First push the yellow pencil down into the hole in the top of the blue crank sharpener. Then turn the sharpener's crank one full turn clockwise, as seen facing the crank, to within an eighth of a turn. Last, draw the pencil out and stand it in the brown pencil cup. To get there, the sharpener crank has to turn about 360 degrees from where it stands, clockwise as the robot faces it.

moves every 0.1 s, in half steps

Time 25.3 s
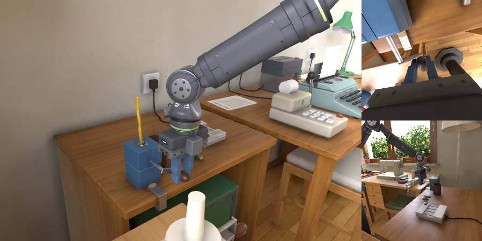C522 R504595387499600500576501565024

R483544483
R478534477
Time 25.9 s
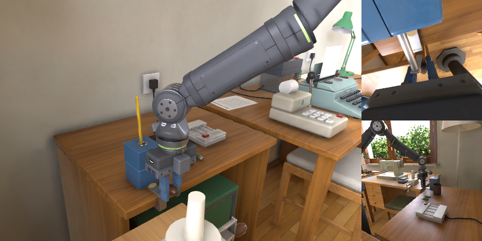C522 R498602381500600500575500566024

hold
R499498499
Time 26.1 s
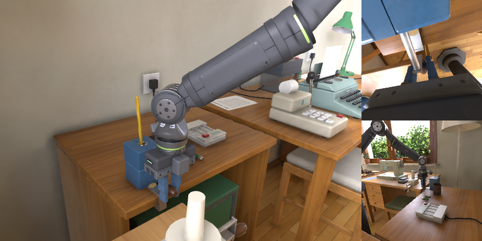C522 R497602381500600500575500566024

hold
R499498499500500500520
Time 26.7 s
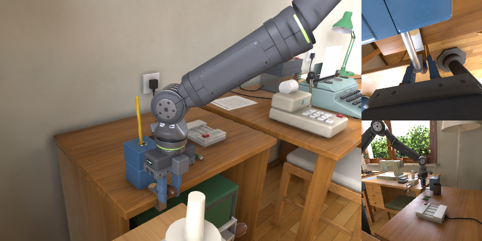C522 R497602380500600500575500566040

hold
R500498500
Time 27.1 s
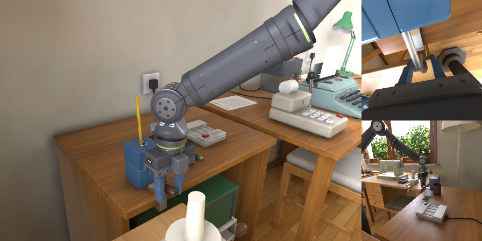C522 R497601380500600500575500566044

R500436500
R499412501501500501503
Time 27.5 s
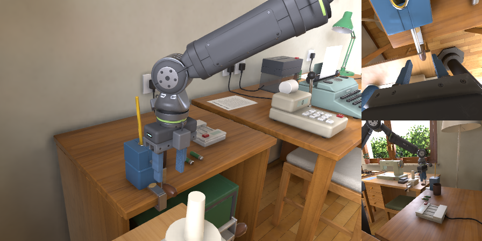C522 R497584381498600502575500566053

R483386520513500510500
R473398529513500510500
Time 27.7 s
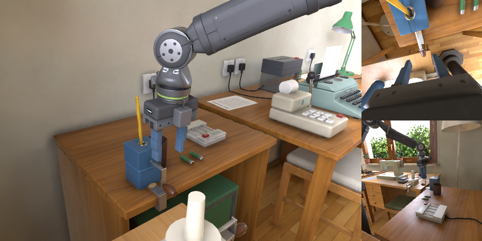C522 R495571383494600506575500566056

R457420548513500510500
R446448562511500509500
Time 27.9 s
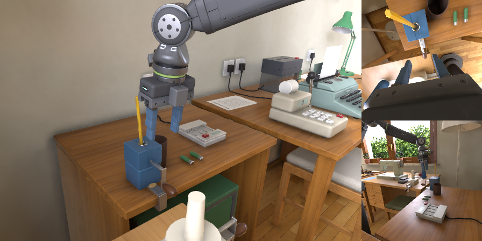C522 R491562388490599511575500566056

R441480566507500507500
R441494566506500506500
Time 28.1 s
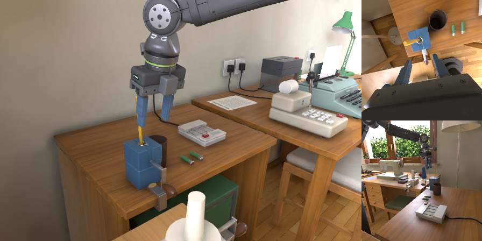C522 R485559395488598514575500566056

R453506552
R467506538503500503460
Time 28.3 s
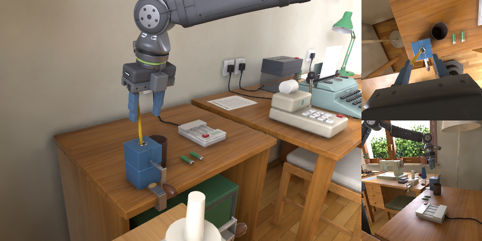C522 R480559401487598515575500566056

R483504520503500503460
R494500506501500501460
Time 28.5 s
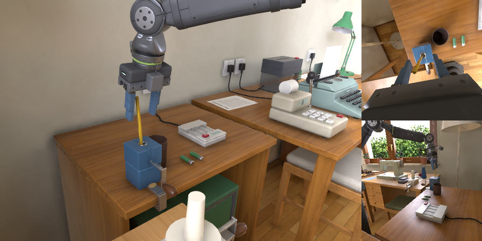C522 R478560403486598515575500566056

hold
R500500500500500500460
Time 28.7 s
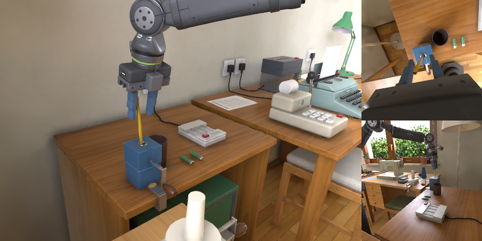C522 R478560403486598516575500566030

R501500499500500500470
hold
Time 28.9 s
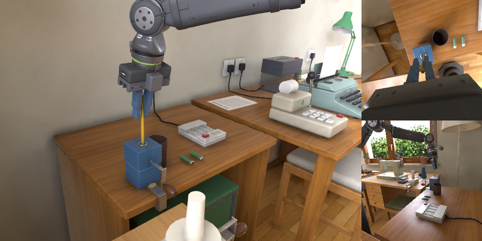C522 R478560403486598516575500566016

R500500500
hold
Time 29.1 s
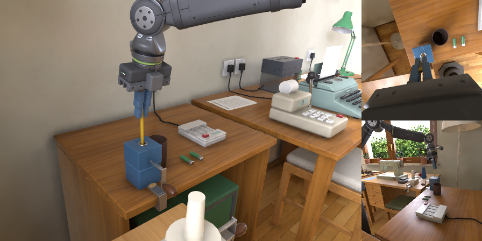C522 R478560403486598516575500566006

hold
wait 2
R499486499
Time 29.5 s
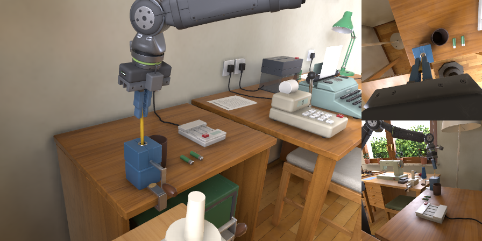C522 R478560403487598516575500566006

R497470500
R499452501
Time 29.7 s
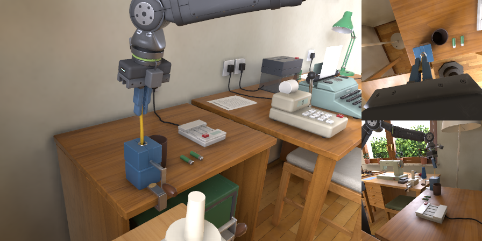C522 R478557403486598515575500566006

R500444503
R501432507
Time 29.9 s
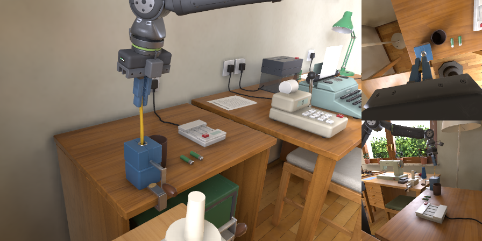C522 R478551403486598516575500566006

R504428516501502501500
R519446548506506506500
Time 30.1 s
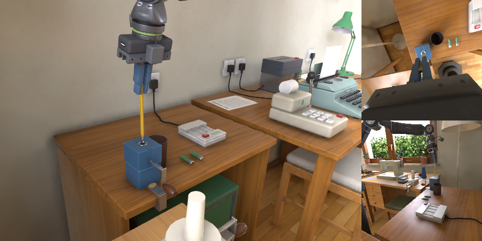C522 R478543405486598516576500565006

R536478579510510507500
R540510587510510507500
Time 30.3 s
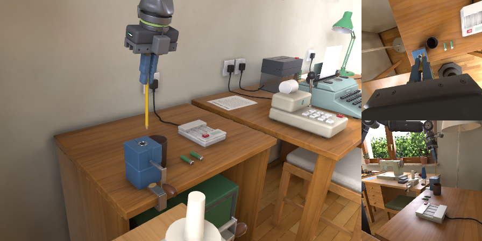C522 R482540413484597520578500563006

R533536568508508506500
R518544538
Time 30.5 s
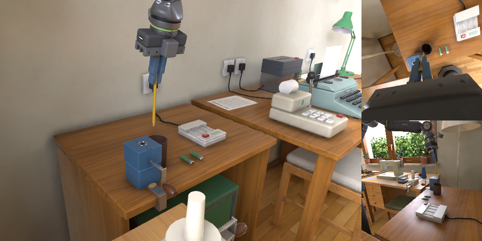C522 R486544420482596523580500560006

R507536516503502503500
R503522503
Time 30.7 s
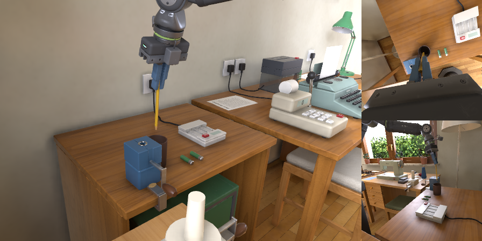C522 R487548422482595524580500560006

hold
hold
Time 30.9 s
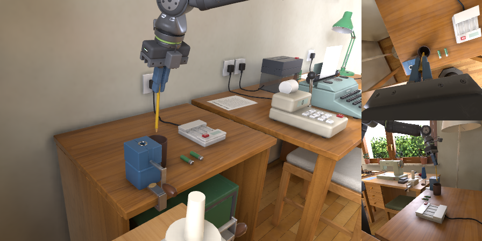C522 R487549422481595525580500560006

hold
R501516496
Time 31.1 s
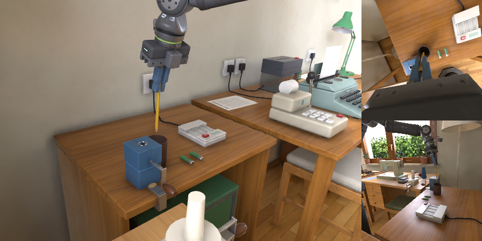C522 R487549422481595525580500560006

R504536493503500503500
R509554489507500504500
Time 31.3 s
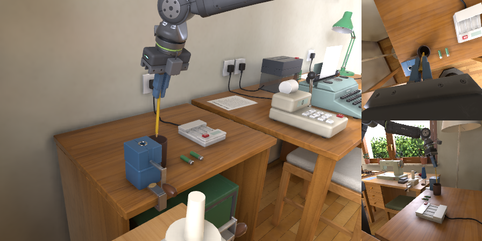C522 R488554421480595526580500560006

R511560486507500504500
R510564485506500503500
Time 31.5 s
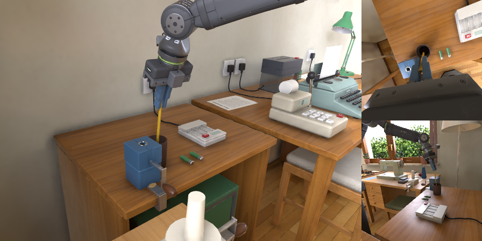C522 R489560420479594528580500560006

R510562487504500504500
R509558489
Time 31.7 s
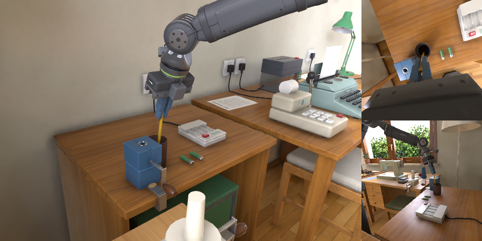C522 R490567418478593530580500560006

R507548493
R504536496
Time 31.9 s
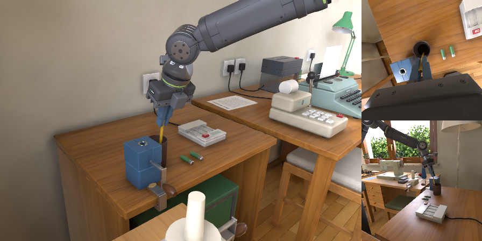C522 R490572418478593530580500560006

R503524497
hold
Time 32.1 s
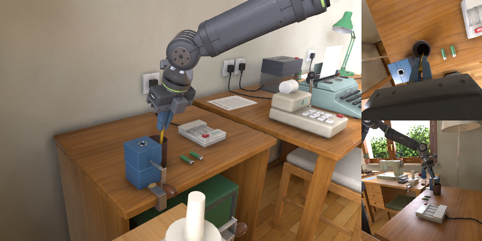C522 R490574417478593530580500560006

hold
hold
R500500500500500500532
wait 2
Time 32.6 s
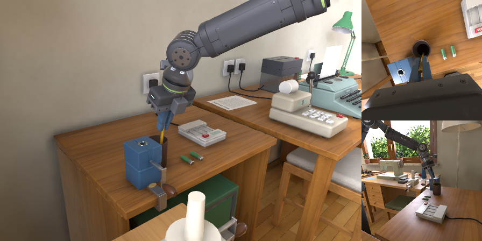C522 R490574417478593530580500560006

hold
hold
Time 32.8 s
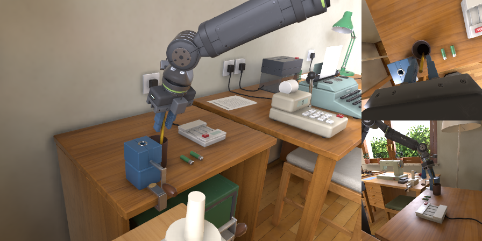C522 R490574417478593530580500560036

hold
R500498500500500500508
